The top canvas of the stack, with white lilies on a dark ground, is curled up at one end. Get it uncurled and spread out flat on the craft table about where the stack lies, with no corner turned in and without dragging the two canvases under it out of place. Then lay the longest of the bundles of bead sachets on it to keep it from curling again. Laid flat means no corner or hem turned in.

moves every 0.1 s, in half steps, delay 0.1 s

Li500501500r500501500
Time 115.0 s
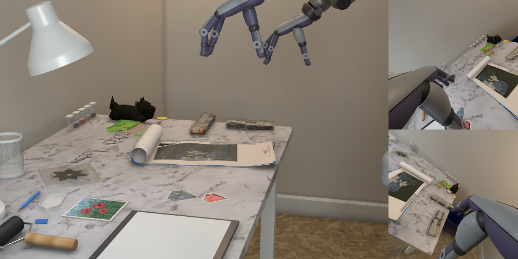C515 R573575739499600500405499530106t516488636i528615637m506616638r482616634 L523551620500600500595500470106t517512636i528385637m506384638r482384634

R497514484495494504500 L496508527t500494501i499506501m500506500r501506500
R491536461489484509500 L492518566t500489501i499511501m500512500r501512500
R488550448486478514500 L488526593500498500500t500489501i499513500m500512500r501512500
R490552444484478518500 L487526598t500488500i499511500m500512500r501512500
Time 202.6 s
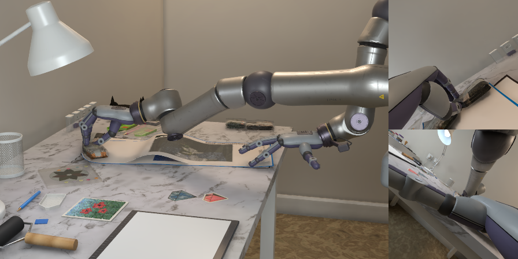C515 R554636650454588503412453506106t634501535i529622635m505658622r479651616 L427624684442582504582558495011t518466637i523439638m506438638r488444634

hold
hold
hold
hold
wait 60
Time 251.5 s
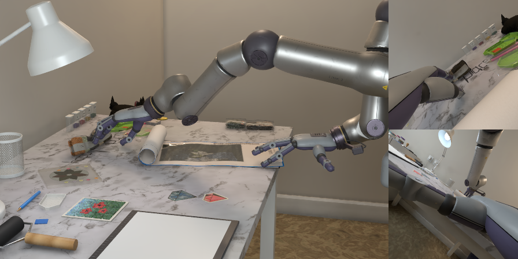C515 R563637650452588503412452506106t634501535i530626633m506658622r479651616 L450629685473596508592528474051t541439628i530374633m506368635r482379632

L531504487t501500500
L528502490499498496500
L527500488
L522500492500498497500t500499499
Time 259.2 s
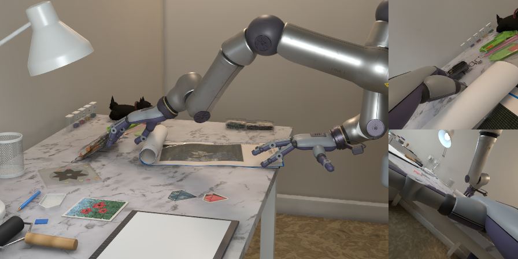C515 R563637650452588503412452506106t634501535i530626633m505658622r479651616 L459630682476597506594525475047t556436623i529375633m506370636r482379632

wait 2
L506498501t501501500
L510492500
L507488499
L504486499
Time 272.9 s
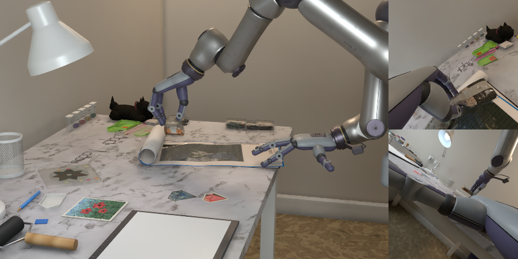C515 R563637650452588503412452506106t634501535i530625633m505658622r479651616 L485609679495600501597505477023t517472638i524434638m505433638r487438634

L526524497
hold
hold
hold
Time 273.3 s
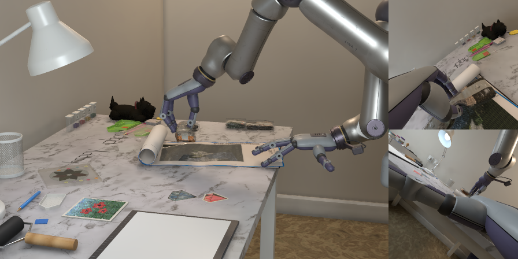C515 R563637650452588503412452506106t634501535i530625633m506658622r479651616 L490613679496600501597504477023t517472638i524434638m506433638r487438634

hold
hold
L501500502500498500500
hold
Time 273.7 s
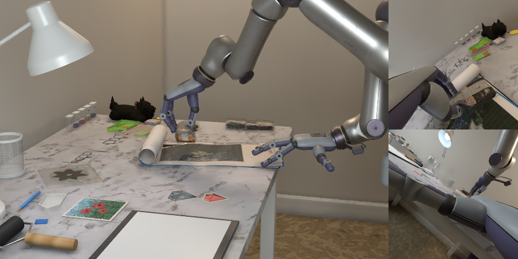C515 R563637650452588503412452506106t634501535i530625633m506658622r479651616 L490613679496600501597504477023t517472638i524434638m506433638r487438634

L500500500
hold
hold
hold
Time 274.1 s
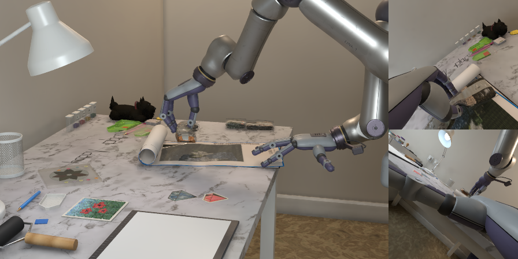C515 R563637650452588503412452506106t634501535i530625633m506658622r479651616 L490613679496600501597504478023t517472638i524434638m506433638r487438634

hold
hold
hold
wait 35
R504488502 L497512497501500502500
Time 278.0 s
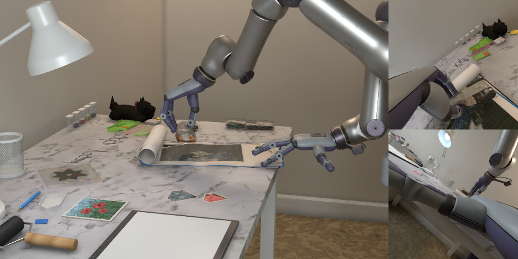C515 R563637650452588503412452506106t634501535i530625633m506658622r479651616 L490613679496600501597504478023t517472638i524434638m505433638r487438634

R502466506 L495522494501500504500
R497458518501500494500 L496526493
R491462533499500493500 L496526493501500504500
R489476543500500490500 L496526493501498504500
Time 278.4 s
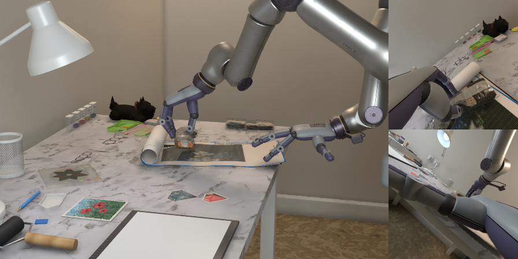C515 R563629654456590503411456506106t634501535i528615637m505658622r479651616 L489618677493600502597507478023t517472638i524434638m506433638r487438634

R487484550500500490500 L496526493501498504500
R486490553500500490500 L497520497
R485494551501500492500 L499514498
R485498551499500493500 L498510501
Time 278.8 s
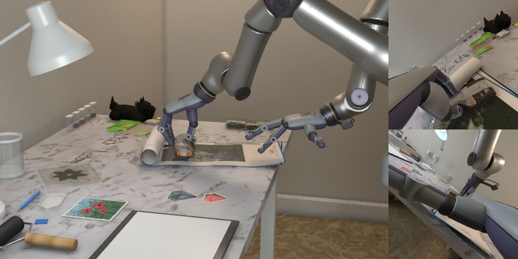C515 R560627665463593503408462506106t634501535i528615637m506658622r479651616 L488623677491600502597509479023t517472638i524434638m505433638r487438634

R488502546499500493500 L500510500
R494502528 L500510500
L500512500
R500500500500500500500 L500512500
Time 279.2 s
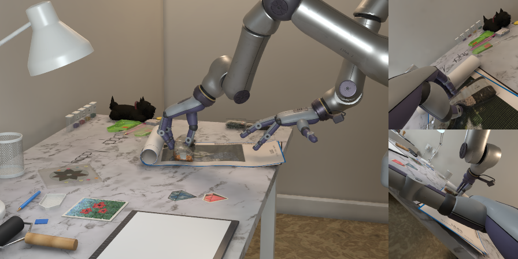C515 R559628671466594503406466506106t634501535i528615637m505658622r479651616 L488625677491600502597509479023t517472638i524434638m505433638r487438634

L500510500
hold
L500502500
hold
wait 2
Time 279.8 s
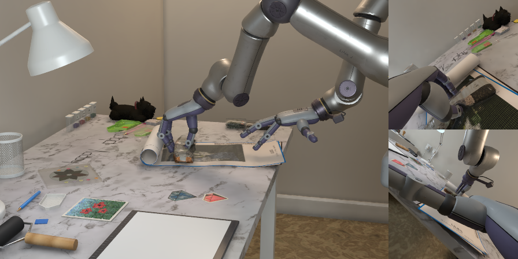C515 R559628671466594503406466506106t634501535i528615637m505658622r479651616 L488627677491600502597509479023t517472638i524434638m505433638r487438634

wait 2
Ri501509496
Ri501506497
Ri501506497
Ri501508496
Ri501513494
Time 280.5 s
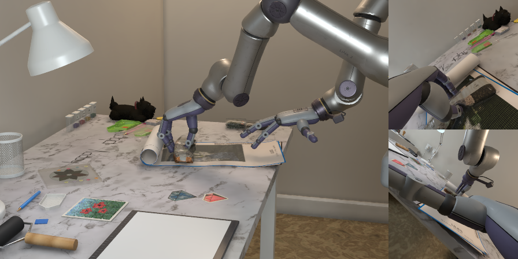C515 R559628671466594503406466506106t634501535i529623633m505658622r479651616 L488627677491600502597509479023t517472638i524434638m505433638r487438634

Ri501513493
Ri501510494
Ri501507496
Ri501506496
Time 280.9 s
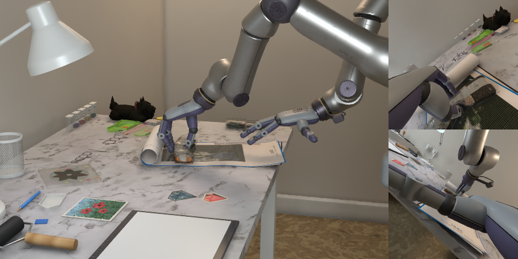C515 R559628671466594503406466506106t634501535i531638626m506658622r479651616 L488627677491600502597509479023t517472638i524434638m506433638r487438634

Ri501505496
Ri501505496
Ri501505496
Ri501505496
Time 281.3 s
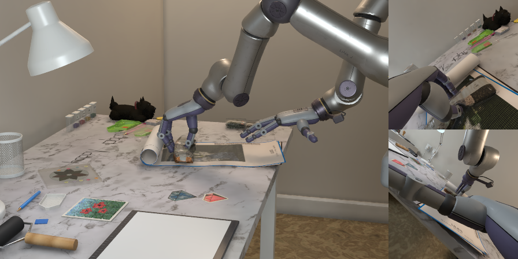C515 R559628671466594503406466506106t634501535i532644621m505658622r479651616 L488627677491600502597509479023t517472638i524434638m506433638r487438634

Ri501505496
hold
Ri500502498
hold
hold
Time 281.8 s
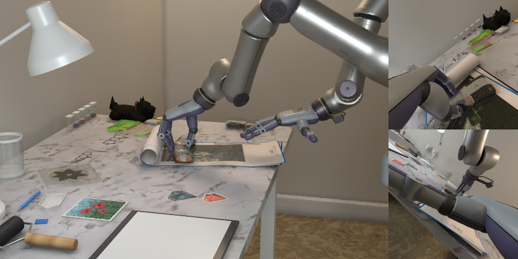C515 R559628671466594503406466506106t634501535i532649617m505658622r479651616 L488627677491600502597509479023t517472638i524434638m506433638r487438634

hold
hold
hold
hold
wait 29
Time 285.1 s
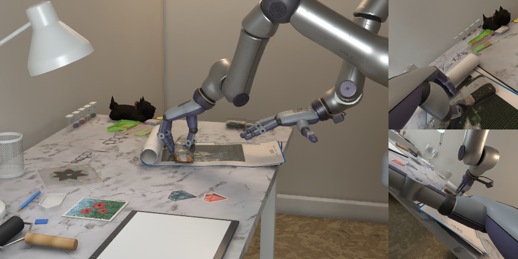C515 R559628671466594503406466506106t634501535i532649617m505658622r479651616 L488627677491600502597509479023t517472638i524434638m505433638r487438634

Lm500502500
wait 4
Lr500502500
hold
hold
hold
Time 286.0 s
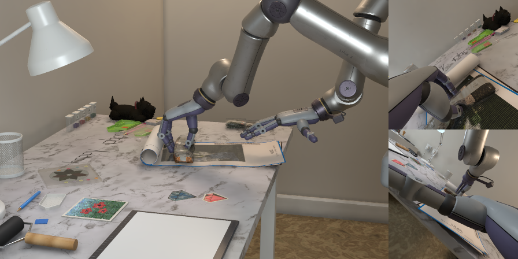C515 R559628671466594503406466506106t634501535i532649617m506658622r479651616 L488627677491600502597509479023t517473638i524434638m506433638r487438635

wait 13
R497518500
R494534499 Lt500499499i500497500m500496500r500496500
R493542501 L502500499t500508499i501486501m500485500r499488500
R494538502 Lt500514499i502479500m500479499r498475499
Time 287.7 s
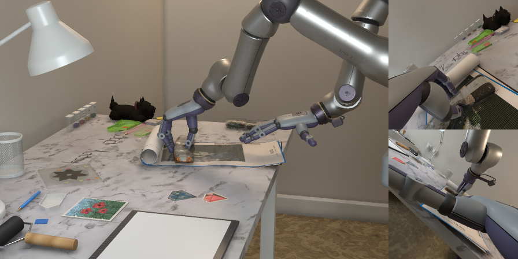C515 R558632671466594503406466506106t634501535i532649617m506658622r479651616 L488627677491600502597509479026t517474638i524431638m505431639r487436635

R496528501 Lt499513499i502480499m500484499r498480499
R499516498 L501500502t500509500m500487499
R500510500 L503502500t500504500i500495500m500491500r499492499
R500510500 Lt500501500m500493500
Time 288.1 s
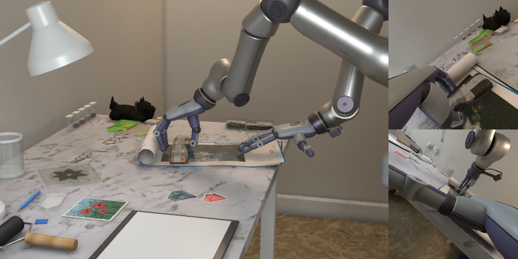C515 R557638671466594503406466506106t634501535i532649617m506658622r479651616 L488626677491600502597509479061t516488637i526409638m505411638r485413634

R500512500
R500510500 Li500501500
R501510502 L502500499
R501510502 Lm500500499
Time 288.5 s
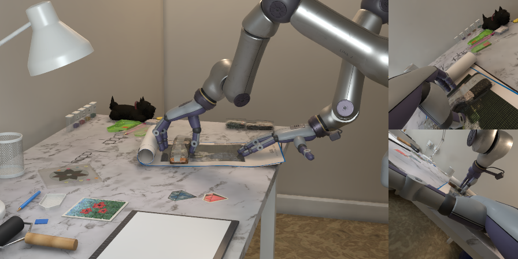C515 R557640671465594503406465506106t634501535i532649617m506659621r479651616 L489627677491600502597509479064t517488637i526409638m505406638r485409634

R500508500 L501500502m500501500
L501498502
L500484500m500501501
L500468500m500501501
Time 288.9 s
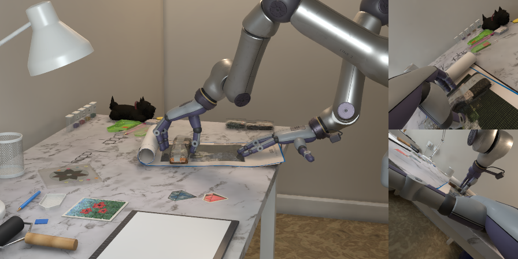C515 R557640671464593503407464506106t634501535i532649616m506660620r479651616 L489626677491600502597509479063t516488637i526410638m505407637r485409634

L500460500m500502500
L503462500
L509462498500500503500
L516464497502500506500
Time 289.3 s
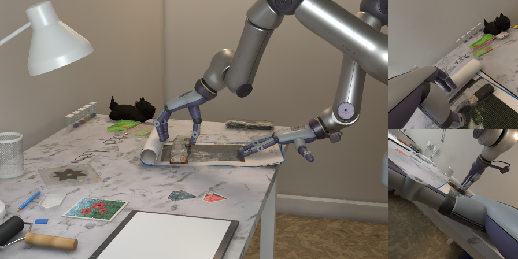C515 R557640671464593503407464506106t634501535i532649616m505660620r479651616 L489618677491600502597509479062t516488637i526410638m506409638r485409634

L517466496502500506500
L516472497502498506500
L512482498
hold
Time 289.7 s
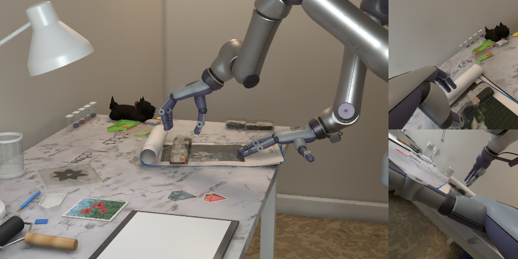C515 R557640671464593503407464506106t634501535i532650616m506660620r479651616 L493611676486599504597514480062t516488637i526410638m506409638r485409634

hold
hold
Lt504508500i501495500m500495500r500495500
Lt504501502
Lt503507501i501495500m500495501r500495500
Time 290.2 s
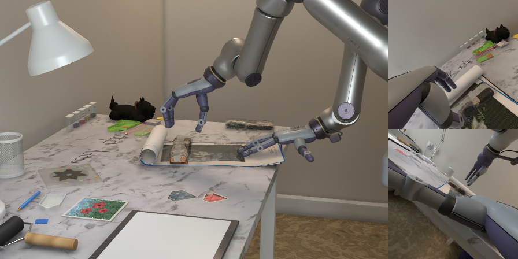C515 R557640671464593503407464506106t634501535i532650616m506660620r479651616 L493610676486599504597514480068t518491637i526408638m505407638r484407634

Lt503511499i500495499m500495500r500495500
Lt502513499i500496500m500495500r500495500
Lt502513498m500495500
Lt502509498m500495500r500497500
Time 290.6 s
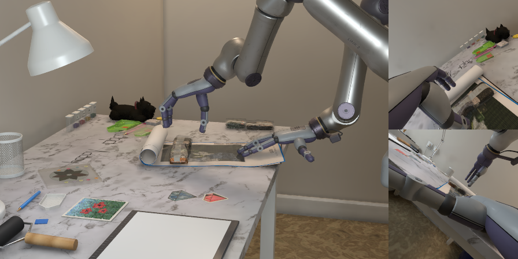C515 R557640671464593503407464506106t634501535i532650616m505660620r479651616 L493611676486599504597514480085t522503637i527402638m506401638r484400634

Lt503509498i500498500m500495500
Lt502507499i500498500m500495500
Lt501506499i500498500m500495500r500499500
Lt502506498i500498500m500494500
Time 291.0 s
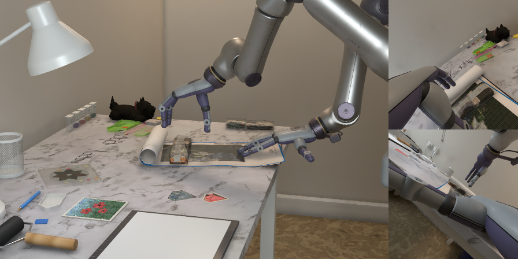C515 R557640671464593503407464506106t634501535i532650616m506660620r479651616 L493611676486599504597514480100t524513635i527400638m506395638r484398634

Lt503508497m500494499
Li500498500m500494500
R503506500 Lt501506498m500494499
Lt501506497m500494499
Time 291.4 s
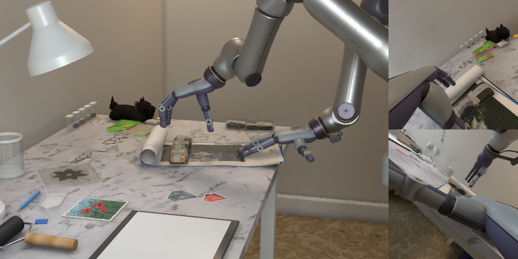C515 R557640671464593503407464506106t634501535i532650616m506660620r479651616 L493611676486599504597514480106t527521632i527398638m505388638r484398634

Lt501506497i500498500m500494499
R500506500 Lt501506497m500494499
Lt501506497m500495499
Lt501506497i500498500m500495499
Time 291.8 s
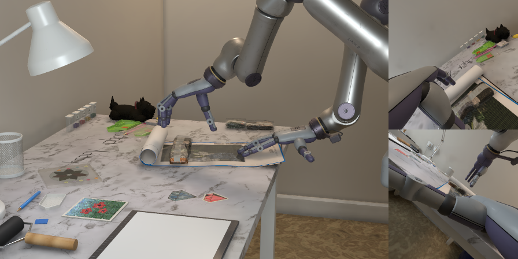C515 R557640671464593503407464506106t634501535i532650616m506661620r479651616 L493611676486599504597514480106t528528629i527396638m506380636r484398634

R503508500 Lm500495499
Lt501504498m500495499
Lt504504497i500498500m500495498
Lt505504497m500495498
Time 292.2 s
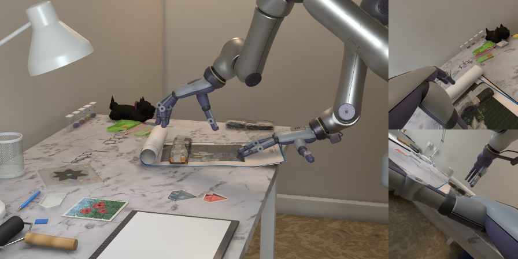C515 R557640671464593503407464506106t634501535i532650616m505661620r479651616 L493611676486599504597514480106t530530628i528394638m506374635r484398634

Lt504504497i500498500m500495499
R503508500 Lt503502498
Lt502502499m500498500
Lm500498500
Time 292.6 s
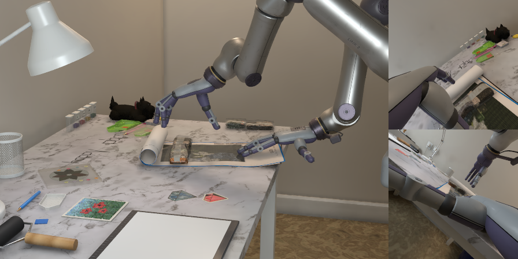C515 R557640671464593503407463506106t634501535i532650615m505661620r479651616 L493611676486599504597514480106t535534625i528392638m505369634r484398634

R503510500 Lt501502499m500497500
Lt502504497
Ri500499501 Lt504504497m500497499
Lt505503497m500497499
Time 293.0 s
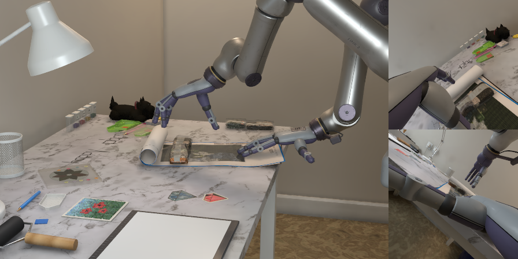C515 R557641671463593503407463506106t634501535i532650615m506661619r479651616 L493611676486599504597514480106t537534625i528391638m505366634r484398634

Lt503502498m500497499
R503510500 Lt503502498
Lm500498500
hold
Lt502500500m500498500
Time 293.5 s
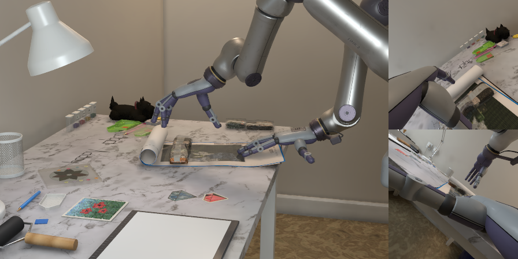C515 R557641671463593503407463506106t634501535i532651615m505662619r479652615 L493611676486599504597514480106t543536623i528391638m505361633r484398634

Lm500497499
Lt503501499
Lt504502498m500497499
Lt504503497
Lt504503497m500498499
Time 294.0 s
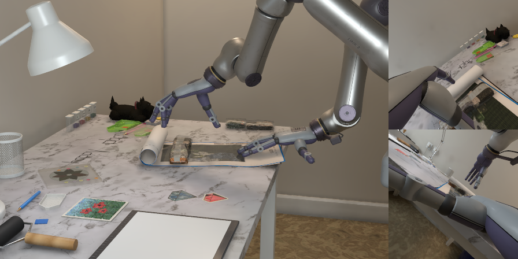C515 R557641671463593503407463506106t634501535i532651615m506662619r479652615 L493611676486599504597514480106t548533624i528391638m506358632r484398634

Lt504503497
Lt505501498
Lt505501497
Lt506501497
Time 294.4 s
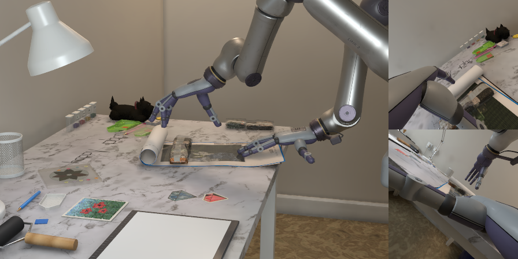C515 R557641671463593503407463506106t634501535i532651615m506662619r479652615 L493611676486599504597514480106t554534621i528391638m505357631r484398634

Lt503502498
hold
Lt501501499
Lt502503497
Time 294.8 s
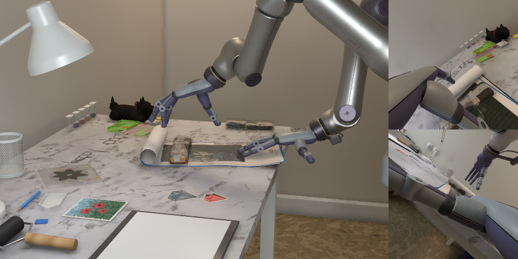C515 R557641671463593503407463506106t634501535i532651615m506662619r479652615 L493611676486599504597514480106t557532621i528391638m505357631r484398634

Lt505503496
Lt503501498
Lt502501499
Lt504501498
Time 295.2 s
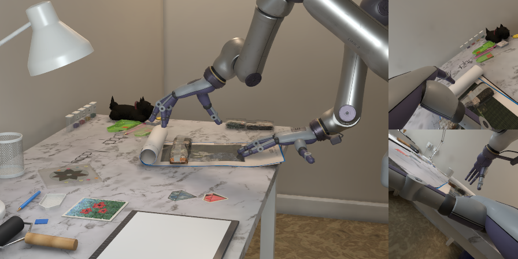C515 R557641671463593503407463506106t634501535i532651615m506662619r479652615 L493611676486599504597514480106t562534618i528391638m506357631r484398634

Lt503501498
Lt503503496
Lt505503495
Lt504501497
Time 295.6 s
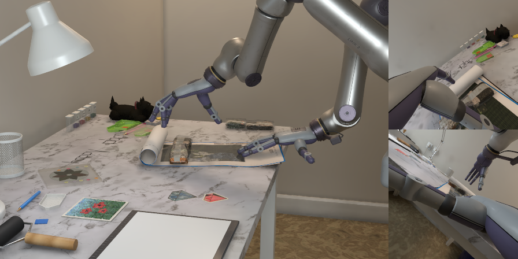C515 R557641671463593503407463506106t634501535i532651615m505662619r479652615 L493611676486599504597514480106t566534616i528391638m505357631r484398634

Lt509500495
L507500499501502502500t509499496
L516500497503504503500t509499495
L519500498504502505500t511498494
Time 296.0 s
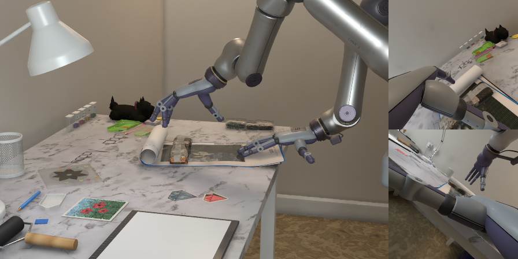C515 R557641671463593503407463506106t634501535i532651615m505662619r479652615 L495611676485599505596516479106t577532612i528391638m505357631r484398634

L519502498505502503500t511499492
L519500498505502503500t510499493
L520500496505504503500t511498492
L519502498505504503500t509498493
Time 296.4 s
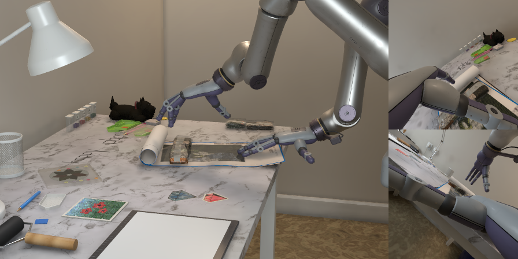C515 R557641671463593503407463506106t634501535i532651615m506662619r479652615 L499610675482598509595520477106t590530603i528391638m505357631r484398634

L517502496504502502500t511497491
L512500498503502500500t511497490
Lt510497491
L500500500500500500500t511496489
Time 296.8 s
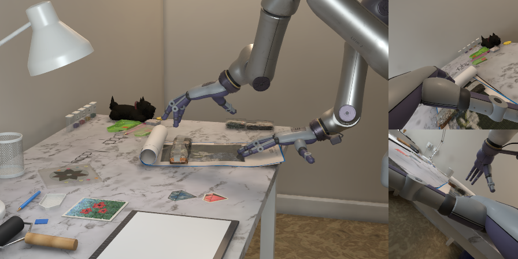C515 R557641671463593503407463506106t634501535i532651615m506662619r479652615 L501611675481598511595521476106t604525592i528391638m506357631r484398634

Lt511496487
Lt510498484
Lt507500488
Lt508497485
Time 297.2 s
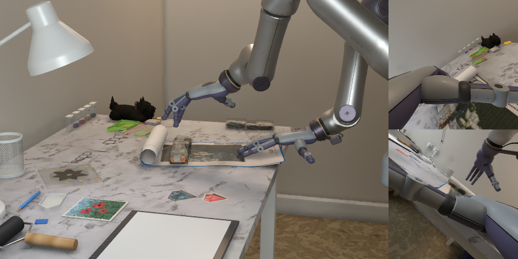C515 R557641671463593503407463506106t634501535i532651615m506662619r479652615 L501611675481598511595521477106t617518578i528391638m506357631r484398634

hold
Lt505498488
Lt505497490
Lt504497492
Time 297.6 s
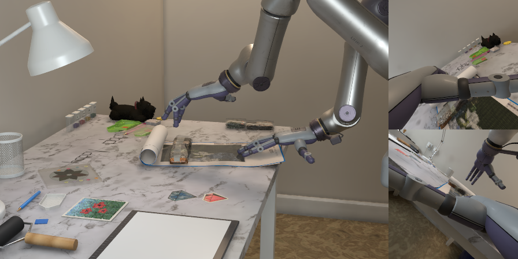C515 R557641671463593503407463506106t634501535i532651615m506662619r479652615 L501611675481598511595521477106t624513564i528391638m505357631r484398634

Lt504497492
Lt505496487
Lt505495486
Lt504497484
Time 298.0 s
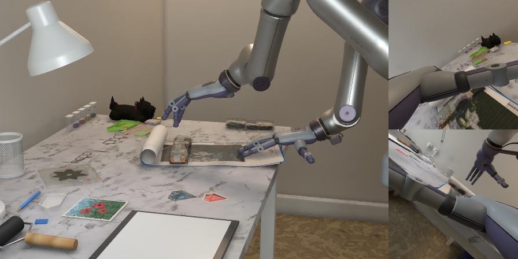C515 R557641671463593503407463506106t634501535i532651615m505662619r479652615 L501611675481598511595521477106t631501554i528391638m505357631r484398634

Lt502499482
Lt501500485
Lt501500490
L501504502
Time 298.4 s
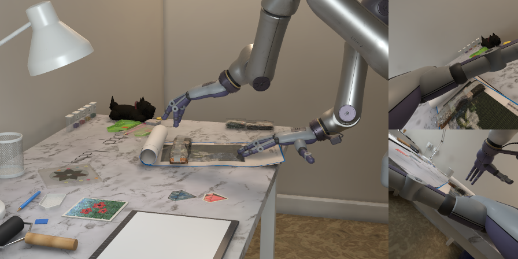C515 R557641671463593503407463506106t634501535i532651615m506662619r479652615 L501611675481598511595521477106t634500536i528391638m506357631r484398634

L514516501500498503500
L526530500501496504500
L532536497502496506500
L533538499502496506500
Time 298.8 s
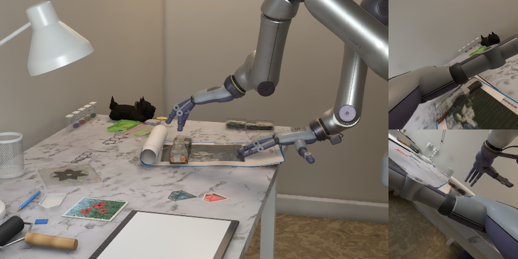C515 R557641671463593503407463506106t634501535i532651615m505662619r479652615 L506616675478597511595524479105t635496537i528391638m506357631r484398634

L533538499501494507500
L530536499499494506500
L517532499
L504526499
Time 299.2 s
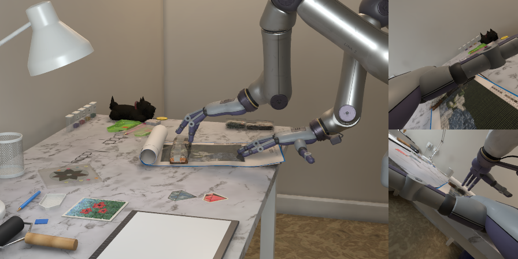C515 R557641671463593503407463506106t634501535i532651615m505662619r479652615 L512623675474596511594528482105t635496537i528392638m505357631r484398634

L500522500
L500520500
L498512501
hold
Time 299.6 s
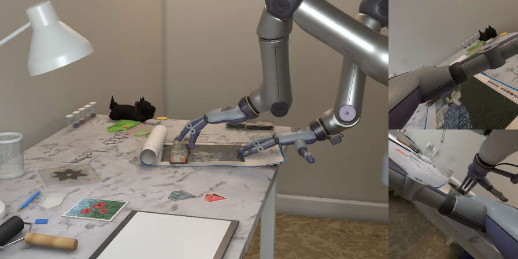C515 R557641671463593503407463506106t634501535i532651615m506662619r479652615 L511627675474596511594528482105t635496537i528392638m506357631r484398634

hold
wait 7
L498506501
L497510503
L496512501
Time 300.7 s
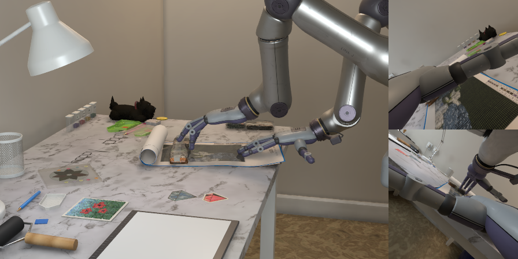C515 R557641671463593503407463506106t634501535i532651615m506662619r479652615 L511628675474596510594528482105t635496536i528392638m506357631r484398634

L496510501
L495510504
L495512504
L493508501
